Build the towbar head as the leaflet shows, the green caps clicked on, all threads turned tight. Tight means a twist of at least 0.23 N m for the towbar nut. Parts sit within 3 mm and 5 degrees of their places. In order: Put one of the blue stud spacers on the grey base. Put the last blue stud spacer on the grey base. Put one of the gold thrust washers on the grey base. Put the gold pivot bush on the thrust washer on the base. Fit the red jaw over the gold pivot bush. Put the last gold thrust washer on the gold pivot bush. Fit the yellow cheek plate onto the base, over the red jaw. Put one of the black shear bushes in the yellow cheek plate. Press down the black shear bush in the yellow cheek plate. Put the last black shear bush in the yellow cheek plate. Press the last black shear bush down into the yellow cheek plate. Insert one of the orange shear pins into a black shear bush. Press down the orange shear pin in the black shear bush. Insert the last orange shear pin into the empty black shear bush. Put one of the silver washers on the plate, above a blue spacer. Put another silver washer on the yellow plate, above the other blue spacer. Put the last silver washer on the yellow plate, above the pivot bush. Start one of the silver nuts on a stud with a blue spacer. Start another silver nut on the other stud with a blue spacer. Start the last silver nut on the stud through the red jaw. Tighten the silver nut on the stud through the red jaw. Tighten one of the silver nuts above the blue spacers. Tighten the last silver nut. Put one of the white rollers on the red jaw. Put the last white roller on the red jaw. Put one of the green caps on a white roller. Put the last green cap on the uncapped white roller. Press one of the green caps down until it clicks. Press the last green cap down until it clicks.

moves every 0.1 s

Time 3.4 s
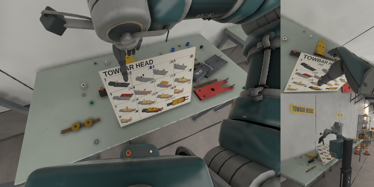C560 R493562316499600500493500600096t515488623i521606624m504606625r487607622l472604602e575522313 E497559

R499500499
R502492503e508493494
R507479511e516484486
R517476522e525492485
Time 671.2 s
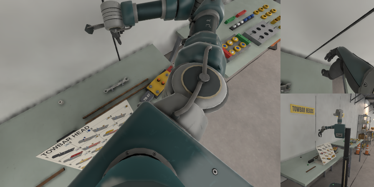C570 R472607372508599510470493595035t515522624i523572626m507572625r490540566l479540559e559553349 E451569

R474505468494501506500e479575495
R481508470492503506500e483574491
R485509472492504506500e485556491
R491505480495503504500e490530494
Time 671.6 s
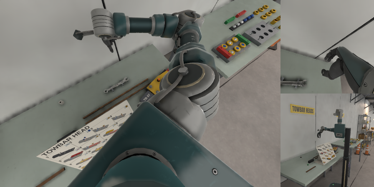C570 R463610361501600501471499596035t515522624i523572626m507572625r490540566l479540559e551575348 E451569

R495500490
hold
hold
hold
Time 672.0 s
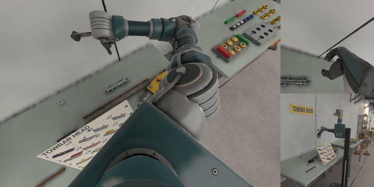C570 R461610359500600500472500596035t515522624i523572626m507572625r490540566l479540559e550577348 E451569

hold
hold
R500500497
R501500497
hold
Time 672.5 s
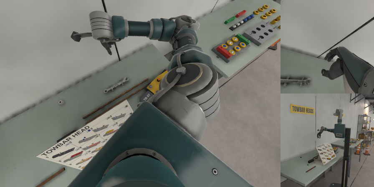C570 R462610359500600500472500596035t515522624i523572626m507572625r490540566l479540559e550577348 E451569

hold
R500499498
Rt500499500i500501499m500501500
R511500501t500493500i500507499m500506500
R526502505t500492500i500508500m500507500
R541504509
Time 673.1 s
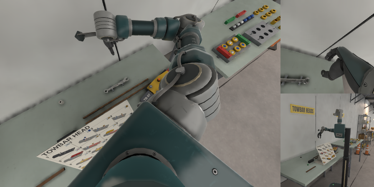C570 R467610360500600500472500596045t515517624i523577625m507577625r490540566l479540559e557575347 E451569

R549505512
R552505512
R552506511
R552506509
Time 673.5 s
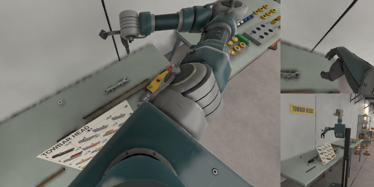C570 R487613366500600500472500596050t515514624i523580626m507579625r490540566l479540559e578557339 E451569

R553506507
R554505503500502500500
R555505501500506500500
R555505498500509500500
